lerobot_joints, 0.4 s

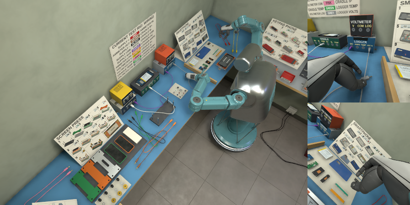R joints 150 72 -80 123 -83 100 -125, 469 -310 221, 0 4 -100, 100 -7 0, 11, tips 15 28 124, 15 65 125, 6 44 75. L joints 117 42 -99 131 -143 72 -41, 580 63 27, 27 -59 -76, -91 -42 0, 11, tips 15 -28 124, 15 -65 125, 7 -44 74. Torso joints 87. Base. Camera 243 1246 1474, 27 -46 -85, -86 -51 -1
{"right_j1.pos": 150.5, "right_j2.pos": 72.4, "right_j3.pos": -80.4, "right_j4.pos": 122.7, "right_j5.pos": -83.4, "right_j6.pos": 99.9, "right_j7.pos": -124.7, "right_grip.pos": 11, "right_thumb_x.pos": 15.2, "right_thumb_y.pos": 28.4, "right_thumb_z.pos": 124.1, "right_index_x.pos": 15.3, "right_index_y.pos": 64.9, "right_index_z.pos": 125.3, "right_middle_x.pos": 6.2, "right_middle_y.pos": 43.8, "right_middle_z.pos": 74.6, "left_j1.pos": 117.2, "left_j2.pos": 41.7, "left_j3.pos": -99.4, "left_j4.pos": 130.7, "left_j5.pos": -142.9, "left_j6.pos": 72.0, "left_j7.pos": -40.6, "left_grip.pos": 12, "left_thumb_x.pos": 14.9, "left_thumb_y.pos": -28.1, "left_thumb_z.pos": 124.3, "left_index_x.pos": 15.2, "left_index_y.pos": -65.2, "left_index_z.pos": 125.4, "left_middle_x.pos": 6.6, "left_middle_y.pos": -43.5, "left_middle_z.pos": 73.6, "t1.pos": 86.8, "forward.pos": 0.0, "left.pos": 0.0, "turn_left.pos": 0.0}

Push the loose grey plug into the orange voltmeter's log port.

{"right_j1.pos": 150.6, "right_j2.pos": 72.4, "right_j3.pos": -80.3, "right_j4.pos": 122.6, "right_j5.pos": -83.3, "right_j6.pos": 100.1, "right_j7.pos": -124.7, "right_grip.pos": 12, "right_thumb_x.pos": 14.8, "right_thumb_y.pos": 27.7, "right_thumb_z.pos": 124.2, "right_index_x.pos": 14.4, "right_index_y.pos": 65.1, "right_index_z.pos": 125.6, "right_middle_x.pos": 6.2, "right_middle_y.pos": 43.7, "right_middle_z.pos": 74.6, "left_j1.pos": 116.5, "left_j2.pos": 43.7, "left_j3.pos": -101.3, "left_j4.pos": 131.8, "left_j5.pos": -145.4, "left_j6.pos": 70.7, "left_j7.pos": -40.0, "left_grip.pos": 12, "left_thumb_x.pos": 14.6, "left_thumb_y.pos": -27.9, "left_thumb_z.pos": 124.3, "left_index_x.pos": 15.2, "left_index_y.pos": -64.5, "left_index_z.pos": 125.6, "left_middle_x.pos": 6.5, "left_middle_y.pos": -43.5, "left_middle_z.pos": 73.5, "t1.pos": 86.0, "forward.pos": 0.1, "left.pos": 0.2, "turn_left.pos": 0.0}
